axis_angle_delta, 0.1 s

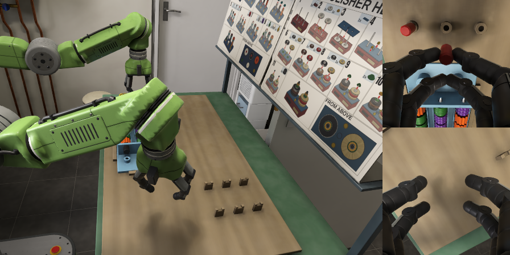R 551 -270 141, 17 30 -94, 87 -49 0, 44, tips 18 -30 146, 18 30 147, -18 30 146, -18 -30 147. L 534 245 102, 0 0 -100, 100 -1 0, 10, tips 19 13 146, 18 -14 146, -18 -4 146, -18 6 146. Base. Camera 460 -701 582, 25 80 -54, 97 -24 9

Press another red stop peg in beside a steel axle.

right position: 0.0 0.0 0.0; gripper: 4.4; thumb: 0.0 0.0 0.0; index: 0.0 0.0 0.0; middle: 0.0 0.0 0.0; ring: 0.0 0.1 0.0
left position: -0.2 -4.8 1.1; rotation: -0.23 0.97 -0.05 0.4; gripper: 0.0; thumb: 0.0 -1.2 -0.6; index: 0.0 1.8 -0.8; middle: 0.0 1.7 -0.9; ring: 0.0 -1.7 -0.9
base: 0.0 0.0 0.0
